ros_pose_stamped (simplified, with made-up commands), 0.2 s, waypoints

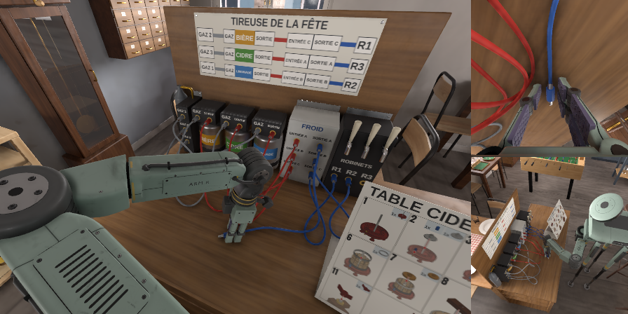R 533 164 23, -11 16 -98, -85 -53 1, 30. Base. Camera 235 33 563, 72 30 -63, 38 -92 0
pose: {position: {x: 0.5328, y: 0.1639, z: 0.0231}, orientation: {x: -0.871, y: 0.482, z: 0.088, w: 0.046}}
gripper: {position: 0.0299}
base: {forward: 0.0000, left: 0.0000, turn_left: 0.000}

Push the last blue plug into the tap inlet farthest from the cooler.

pose: {position: {x: 0.5328, y: 0.1638, z: 0.0231}, orientation: {x: -0.871, y: 0.482, z: 0.088, w: 0.045}}
gripper: {position: 0.0000}
